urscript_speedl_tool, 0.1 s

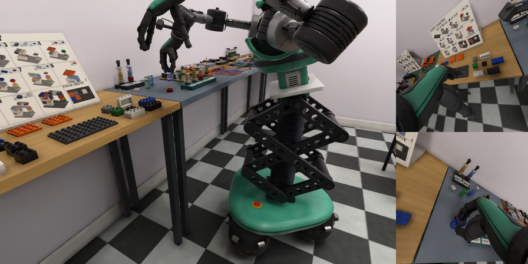R -126 132 946, 0 100 0, -68 0 73, 20, tips 15 29 124, 24 64 125, 6 64 125, -10 41 58, -21 41 53. L -86 22 633, 2 100 1, 99 -1 -11, 96, tips 15 12 123, 21 -106 124, 4 -106 125, -13 -107 122, -28 -104 102. Base. Camera 1042, -1 41 91, 100 3 0

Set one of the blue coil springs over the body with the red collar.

speedl(in_tool([-0.178, 0.054, -0.138, 0.00, 0.00, 0.00]), a=5) # right
rq_move(240) # right
set_thumb([0.000, 0.000, 0.000]) # right
set_index([0.000, 0.000, 0.000]) # right
set_middle([0.000, 0.000, 0.000]) # right
set_ring([0.000, 0.000, 0.000]) # right
set_little([0.000, 0.000, 0.000]) # right
speedl(in_tool([0.000, 0.000, 0.000, 0.00, 0.00, 0.00]), a=5) # left
rq_move(0) # left
set_thumb([0.000, 0.000, 0.000]) # left
set_index([0.000, 0.000, 0.000]) # left
set_middle([0.000, 0.000, 0.000]) # left
set_ring([0.000, 0.000, 0.000]) # left
set_little([0.000, 0.000, 0.000]) # left
set_base([0.000, 0.000, 0.00])
